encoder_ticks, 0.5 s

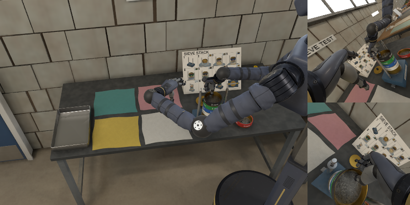R joints 26 8 -53 90 -4 -93 79, 498 -36 196, -9 8 -99, 87 -48 -12, 25, tips 14 27 124, 21 67 125, 5 67 125, -12 67 122, -28 69 110. L joints 38 36 -29 62 117 -84 -90, 552 205 331, 2 -57 -82, -3 82 -58, 96, tips 15 12 123, 21 -106 124, 4 -106 125, -13 -107 122, -28 -104 102. Torso joints 917. Base. Camera -143 1088 1324, 51 -51 -69, -73 -69 -3
2345,2141,1447,3074,2001,984,2951,25,14,27,124,21,67,125,5,67,125,-12,67,122,-28,69,110,2478,2459,1715,2756,3381,1097,1029,96,15,12,123,21,-106,124,4,-106,125,-13,-107,122,-28,-104,102,917,0,0,2048

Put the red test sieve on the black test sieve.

2357,2140,1458,3112,2009,940,2935,26,15,26,125,21,67,125,5,67,125,-12,68,122,-28,70,110,2478,2459,1715,2756,3381,1097,1029,96,15,12,123,21,-106,124,4,-106,125,-13,-107,122,-28,-104,102,917,0,0,2048
